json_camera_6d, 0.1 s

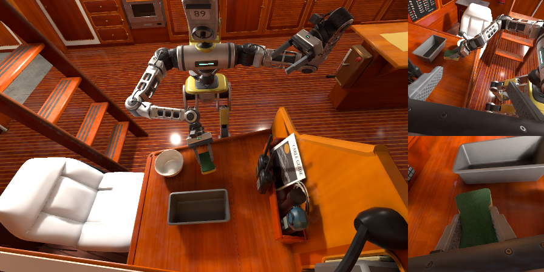R 8 111 835, 29 96 5, -96 29 -6, 47. L 290 -277 688, -78 52 36, -20 -74 64, 110. Camera 1617, -4 -59 -81
{"right": {"position": [0.008, 0.111, 0.835], "rotation": [0.070, 0.034, -0.997, -0.955, 0.291, -0.057], "gripper": 0.047}, "left": {"position": [0.290, -0.277, 0.688], "rotation": [-0.598, -0.431, -0.676, -0.196, -0.739, 0.645], "gripper": 0.110}}

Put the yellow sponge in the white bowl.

{"right": {"position": [-0.042, 0.091, 0.838], "rotation": [0.081, 0.032, -0.996, -0.950, 0.304, -0.067], "gripper": 0.046}, "left": {"position": [0.290, -0.277, 0.688], "rotation": [-0.598, -0.431, -0.676, -0.196, -0.739, 0.645], "gripper": 0.110}}
